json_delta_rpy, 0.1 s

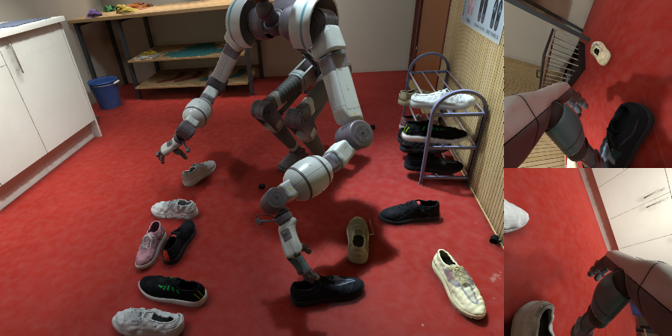R 564 -505 186, -34 -39 -85, 75 -66 0, 108, tips 22 -6 154, 30 122 155, 6 122 155. L 741 547 174, -38 43 -82, -75 -66 0, 108, tips 21 6 153, 30 -122 155, 6 -122 155. Base. Camera 1449 1079 1109, -59 -63 -51, -68 72 -11

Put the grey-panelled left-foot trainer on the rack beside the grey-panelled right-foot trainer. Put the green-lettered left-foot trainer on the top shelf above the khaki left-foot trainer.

{"right": {"position": {"x": -8.0, "y": -0.5, "z": -1.6}, "rotation": {"roll": -0.3, "pitch": 0.3, "yaw": -4.0}}, "left": {"position": {"x": -0.2, "y": 1.1, "z": -8.0}, "rotation": {"roll": 0.1, "pitch": 0.2, "yaw": 2.8}}}
